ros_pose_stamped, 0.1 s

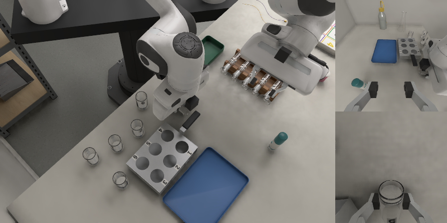R 627 102 822, 0 0 -100, -54 84 0, 35. L 699 293 991, 57 -67 -47, -76 -65 0, 45. Camera 1028 -18 1589, -44 9 -89, 17 99 1
right_pose: {position: {x: 0.6266, y: 0.1017, z: 0.8219}, orientation: {x: 0.282, y: -0.960, z: 0.000, w: 0.002}}
right_gripper: {position: 0.0348}
left_pose: {position: {x: 0.6989, y: 0.2927, z: 0.9906}, orientation: {x: 0.779, y: -0.359, z: 0.467, w: 0.216}}
left_gripper: {position: 0.0450}

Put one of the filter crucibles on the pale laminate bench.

right_pose: {position: {x: 0.6266, y: 0.1006, z: 0.8319}, orientation: {x: 0.281, y: -0.960, z: 0.000, w: 0.001}}
right_gripper: {position: 0.0249}
